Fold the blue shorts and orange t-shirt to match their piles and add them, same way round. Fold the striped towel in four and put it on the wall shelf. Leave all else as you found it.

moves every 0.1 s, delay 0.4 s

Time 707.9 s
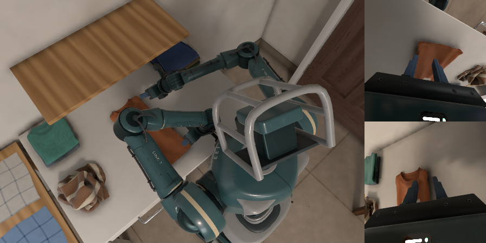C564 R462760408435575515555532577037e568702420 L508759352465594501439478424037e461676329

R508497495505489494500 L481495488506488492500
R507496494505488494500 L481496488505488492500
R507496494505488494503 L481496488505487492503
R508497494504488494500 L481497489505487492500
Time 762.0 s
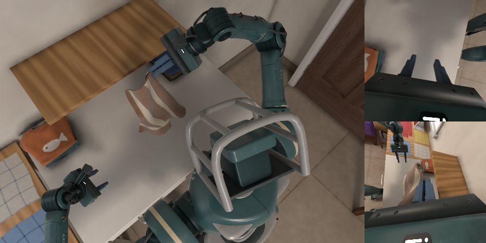C564 R481648358422560481443447563004e573661401 L431732307527583549566521428046e433694207

hold
hold
hold
hold
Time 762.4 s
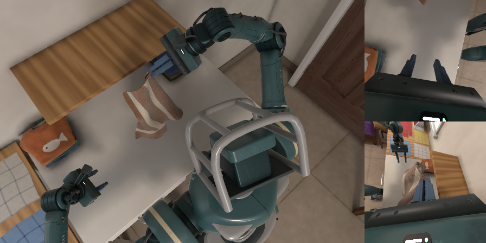C564 R481648358422560481443447563004e573661401 L431732307527583549566521428046e433694207

hold
hold
hold
hold
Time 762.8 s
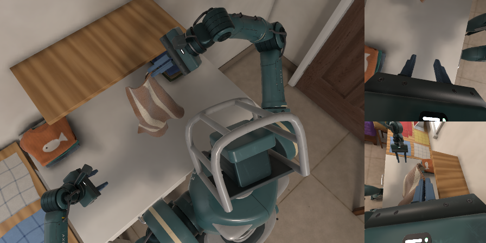C564 R481648358422560481443447563004e573661401 L431732307527583549566521428046e433694207

hold
hold
hold
hold
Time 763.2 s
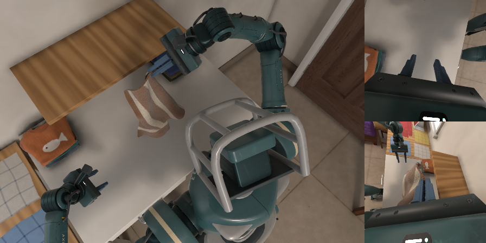C564 R481648358422560481443447563004e573661401 L431732307527583549566521428046e433694207

hold
hold
hold
hold
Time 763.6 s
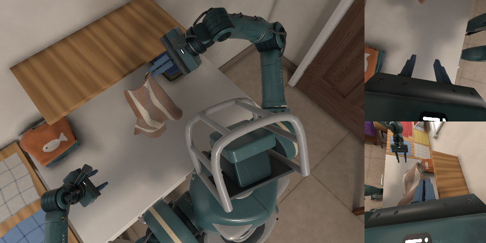C564 R481648358422560481443447563004e573661401 L431732307527583549566521428046e433694207

hold
hold
hold
hold
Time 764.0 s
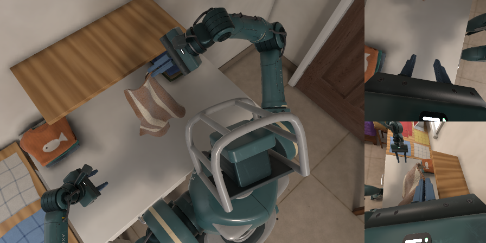C564 R481648358422560481443447563004e573661401 L431732307527583549566521428046e433694207

hold
hold
hold
hold
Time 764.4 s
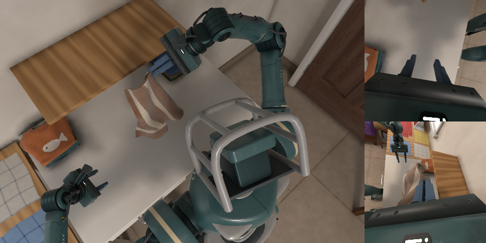C564 R481648358422560481443447563004e573661401 L431732307527583549566521428046e433694207

hold
hold
hold
hold
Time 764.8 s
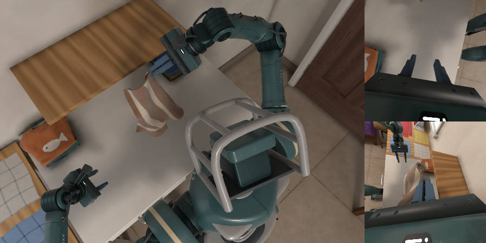C564 R481648358422560481443447563004e573661401 L431732307527583549566521428046e433694207

hold
hold
hold
hold
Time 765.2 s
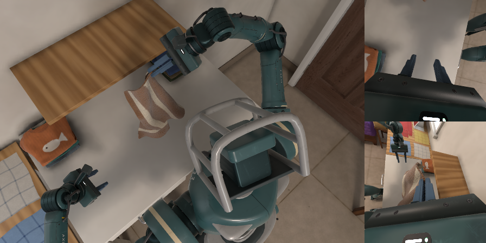C564 R481648358422560481443447563004e573661401 L431732307527583549566521428046e433694207

hold
hold
hold
hold
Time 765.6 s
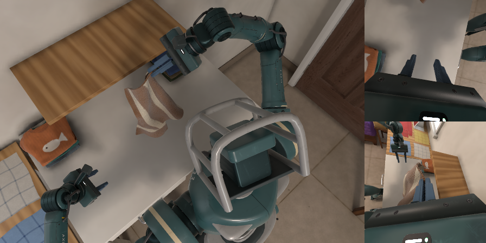C564 R481648358422560481443447563004e573661401 L431732307527583549566521428046e433694207

hold
hold
hold
hold
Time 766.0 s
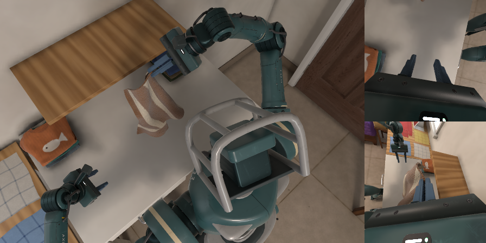C564 R481648358422560481443447563004e573661401 L431732307527583549566521428046e433694207

hold
hold
hold
hold
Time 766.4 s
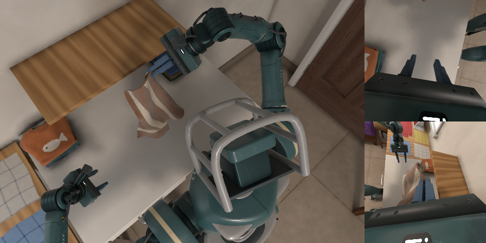C564 R481648358422560481443447563004e573661401 L431732307527583549566521428046e433694207

hold
hold
hold
hold
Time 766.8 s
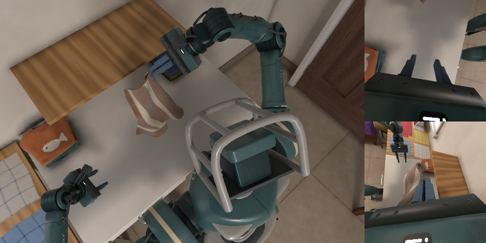C564 R481648358422560481443447563004e573661401 L431732307527583549566521428046e433694207

hold
hold
hold
hold
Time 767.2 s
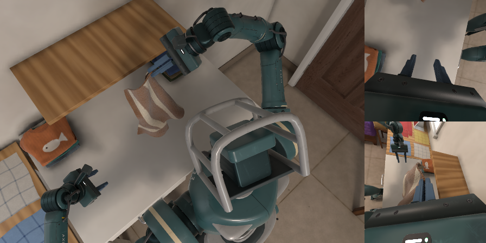C564 R481648358422560481443447563004e573661401 L431732307527583549566521428046e433694207

hold
hold
hold
hold
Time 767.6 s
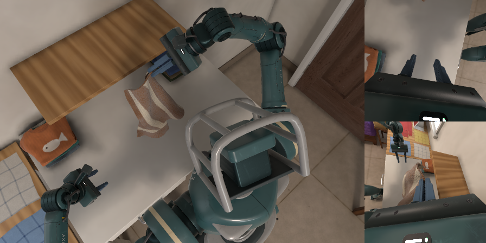C564 R481648358422560481443447563004e573661401 L431732307527583549566521428046e433694207

hold
hold
hold
hold
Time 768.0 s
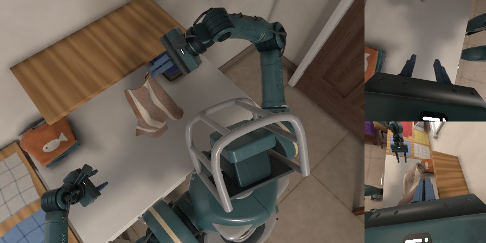C564 R481648358422560481443447563004e573661401 L431732307527583549566521428046e433694207

hold
hold
hold
hold
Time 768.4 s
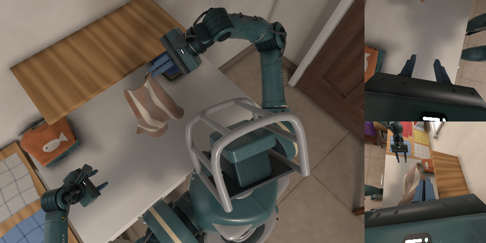C564 R481648358422560481443447563004e573661401 L431732307527583549566521428046e433694207

hold
hold
hold
hold
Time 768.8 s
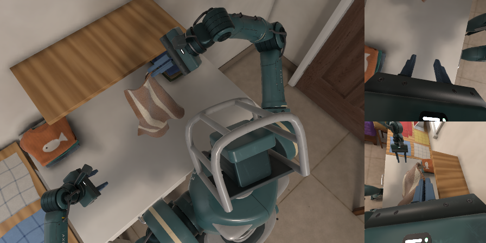C564 R481648358422560481443447563004e573661401 L431732307527583549566521428046e433694207

hold
hold
hold
hold
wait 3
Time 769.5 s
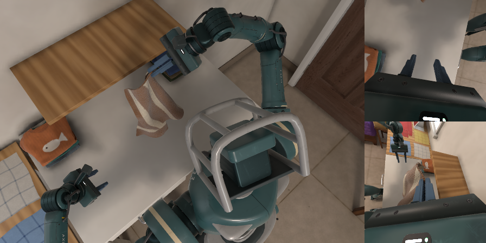C564 R481648358422560481443447563004e573661401 L431732307527583549566521428046e433694207

R500500500500497500500 L500493502501501498500
R500500501500494500500 L501485505502501497497
R500500502500491500500 L501477508504502495500
R501500501499488500500 L502471510505503493500
R500500501499487500500 L502468511504503492500
R500500501500487500500 L503469512504503492500
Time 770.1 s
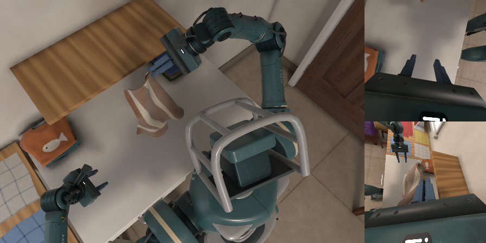C564 R481648358423560478441447561004e573662401 L431730307529582549566520427045e432694207

R501500501501487499500 L504470512504503492500
R501500501500487499500 L505470511503503492497
R500500501500488500500 L506471511502503492500
R500500502500489500500 L507473511502504492500
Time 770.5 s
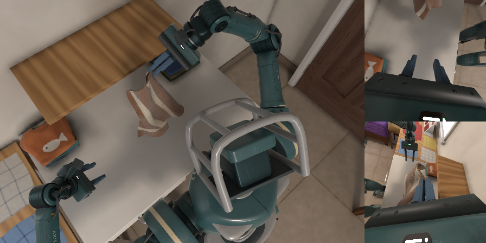C564 R481648359428560465432447550004e570666403 L432717311539575553565518426043e428698213

R501499501500489500500 L508473511502504492500
R501500501500489500500 L508474510501504492500
R500500501500490500500e493501499 L509475510501504491500
R500500501500491500500 L510476510501505491500
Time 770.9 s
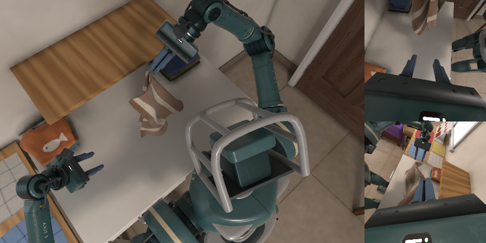C564 R482648359435560453424447537004e565669403 L435705316551568554563514423043e422702223

R500500501500491500500 L511477510500505491500
R500500501500490500500 L512477510500505491500
R500500500500490500500 L512477511499505492500
R501500500501491500500 L513478511499505492500
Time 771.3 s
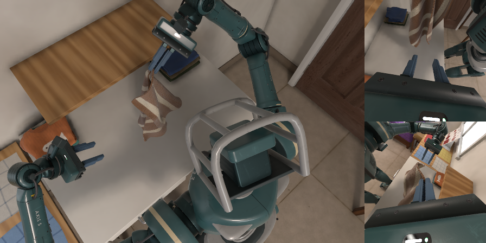C564 R482648360443560443419447525004e562670403 L439693320562560551559507420040e418703233

R501500501500492500500 L514478511498506491500e496495523
R500499501500492500500 L514478512498506490497
R500500501500491500500 L515479513497506491500
R501500501500491500500 L515480512497507491500
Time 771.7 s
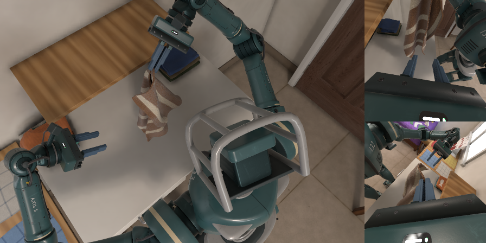C564 R482648360452560436417447514004e557671402 L444683325573552545553499415040e416703245

R501500501500492500500 L516480512497507490500
R500500501501493500500 L517480513496507490500
R500500501501493499500 L517481513495508491500
R501499501500492500500 L517482514495508491500
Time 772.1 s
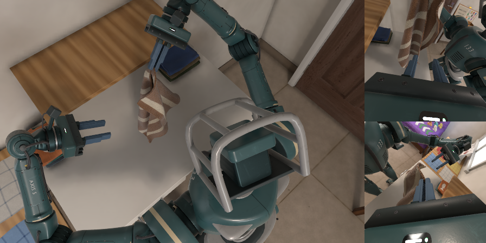C564 R482648361460559430416446503004e553671401 L450674330583543535544488411037e415700257

R501499501500493500500 L518483514495508490500
R500500500500494500500 L518483513495508490500
R500500500500495500500 L515487511496507492500
R500500501500496500500 L511491508497505494500
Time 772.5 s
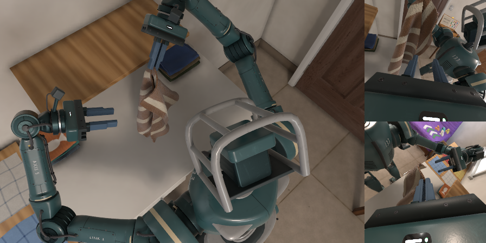C564 R482648361468560427416447493004e549671399 L457665335592532522530477408037e416698270

R500500500 L505495504498502497500
hold
hold
L500500500
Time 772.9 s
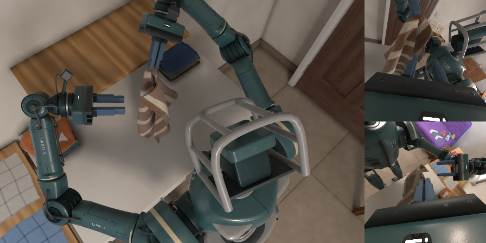C564 R482648361474560424417447486004e546670398 L464659341597521509516467407037e418697280

hold
hold
hold
hold
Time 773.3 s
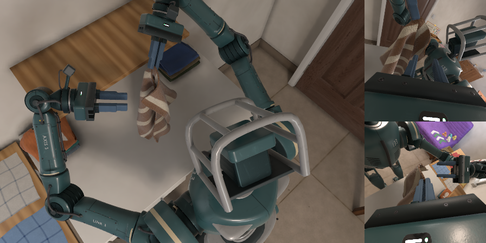C564 R482648361475560424417447486004e546670398 L465658341598520508515466407037e418697280

hold
hold
hold
hold
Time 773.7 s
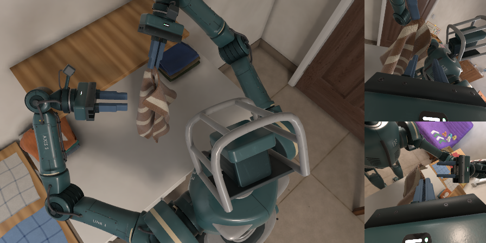C564 R482648361475560424417447486004e546670398 L465658341598520508515466407037e418697280

hold
hold
hold
hold
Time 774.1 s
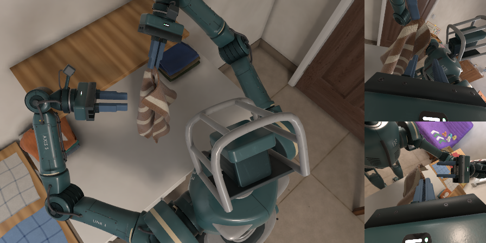C564 R482648361475560424417447486004e546670398 L465658341598520508515466407037e418697280

hold
hold
hold
hold
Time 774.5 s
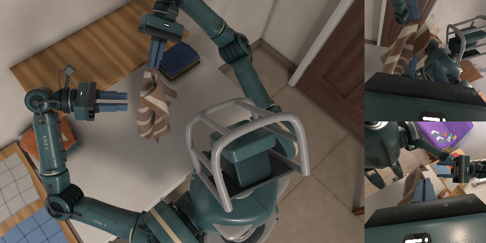C564 R482648361475560424417447486004e546670398 L465658341598520508515466407037e418697280

hold
hold
hold
hold
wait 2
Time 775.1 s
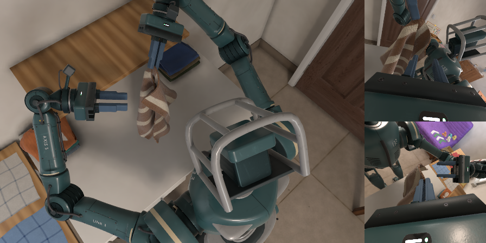C564 R482648361475560424417447486004e546670398 L465658341598520508515466407037e418697280

hold
hold
hold
hold
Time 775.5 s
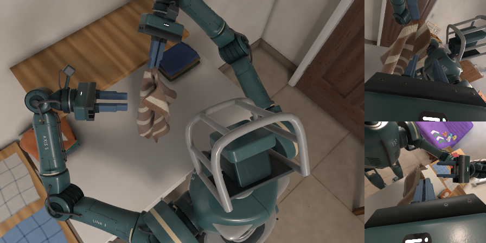C564 R482648361475560424417447486004e546670398 L465658341598520508515466407037e418697280

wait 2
L501500500
L503501500
L506501500
L510502501
L513502502500500500497
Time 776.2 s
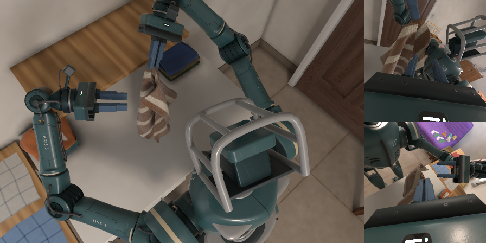C564 R482648361475560424417447486004e546670398 L465658341598520508515466407037e418697280

L515503502
L515503501
L515503501
L514503502
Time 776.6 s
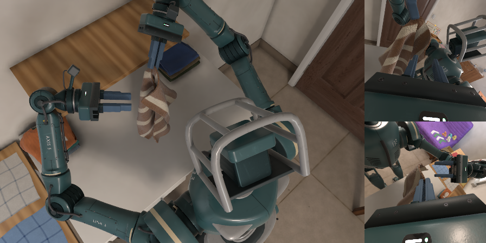C564 R482648361475560424417447486004e546670398 L469659341598520508515466407035e418698281

L514503502
L514502501
L512502501
L508502501
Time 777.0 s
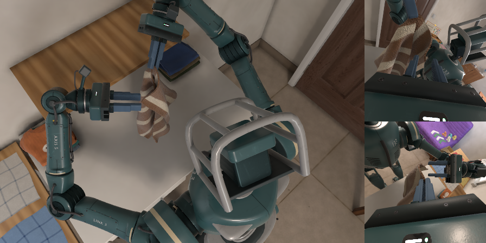C564 R482648361475560424417447486004e546670398 L476660342598520508515466407034e419699281

L504501500
hold
hold
hold
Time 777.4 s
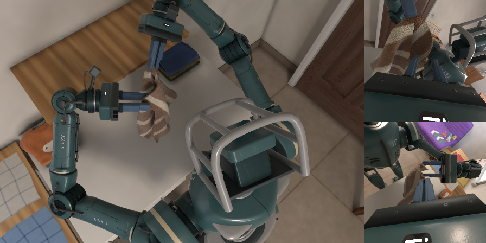C564 R482648361475560424417447486004e546670398 L481661343598520508515466407034e419700282

hold
hold
hold
hold
L499499500500500500466
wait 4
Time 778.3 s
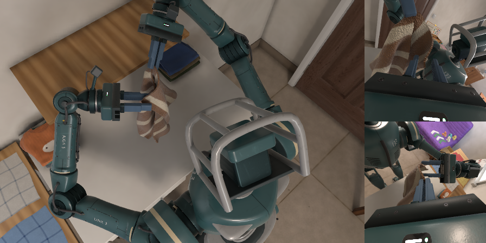C564 R482648361475560424417447486004e546670398 L481661342598520508515466407034e419700282

hold
hold
R501503501 L500497499
R501507502 L499494498
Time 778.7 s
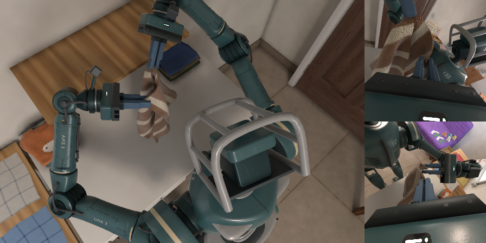C564 R482648361475560424417447486004e546670398 L481661342598520508515466407004e419700282

R502511503e506506505 L498490498
R502514502 L498487498e500491500
R502515503 L498486498e500489501
R502515503 L497487498e500491500
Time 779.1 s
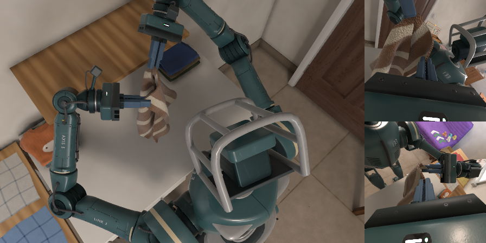C564 R482649362475560424417447486004e547671398 L481660342598520508515466407003e419699282

R502512503 L498490498e500493500
R502509502501499500500 L499492499
L499496500
L499499500
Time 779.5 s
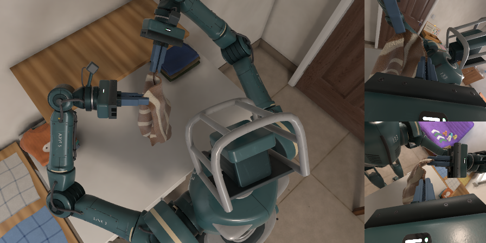C564 R483655363475560424417447486004e550676401 L480655341598520508515466407003e419695282

hold
hold
R500500500
hold
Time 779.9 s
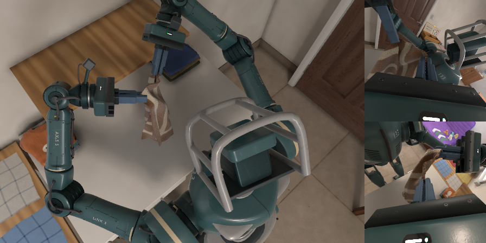C564 R484658363475560424417447485004e551677402 L479652341598520508515466407003e419694283

R500500501500500500536
R501500502
R502500504
R501500503499500500500
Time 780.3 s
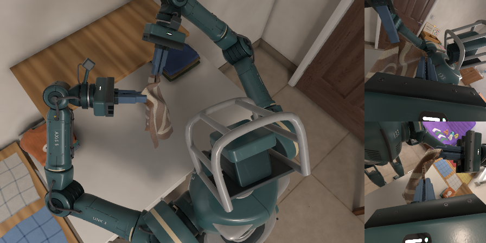C564 R484658363475560424417447485004e551677402 L479652341598520508515466407003e419694283

hold
hold
hold
hold
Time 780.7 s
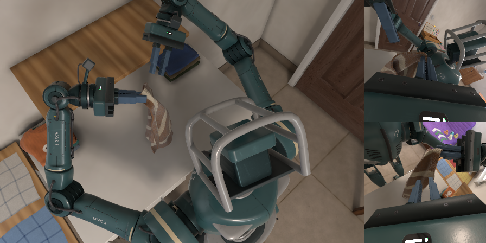C564 R484658364475560424417447485028e551677402 L479652341598520508515466407003e419694283

hold
hold
hold
R501498503 L499498500500499503500
